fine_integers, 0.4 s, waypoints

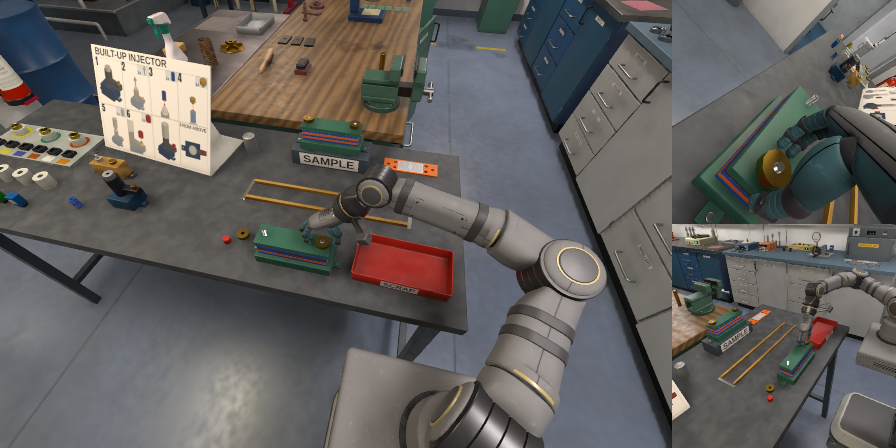R 375 293 91, 0 0 -100, -4 100 0, 50, tips 13 8 104, 18 71 105, 3 70 105. Base. Head 13 52. Camera 13 176 647, 60 14 -79, 23 -97 0
37520,29267,9085,663,-31365,-6,5044,1322,767,10445,1761,7122,10549,329,7019,10497,0,0,0,2296,9100

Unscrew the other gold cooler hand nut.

39627,32210,9121,116,-31365,0,5045,1357,729,10436,1752,7103,10555,334,7030,10492,-14,3,3,2325,9109
